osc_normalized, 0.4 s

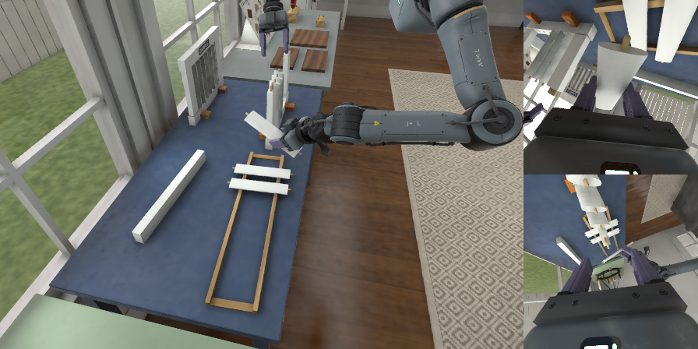R 453 49 348, -16 62 -77, -97 2 22, 70. L 384 337 192, 62 -51 -60, 45 85 -27, 47. Base. Camera 286 1113 767, 14 -71 -68, -98 -20 0

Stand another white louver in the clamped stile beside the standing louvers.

[0.025, 0.174, 0.160, 0.247, 0.113, 0.298, -0.49, -0.036, -0.354, 0.271, -0.236, -0.230, -0.329, 0.22, 0.000, 0.000, 0.000]
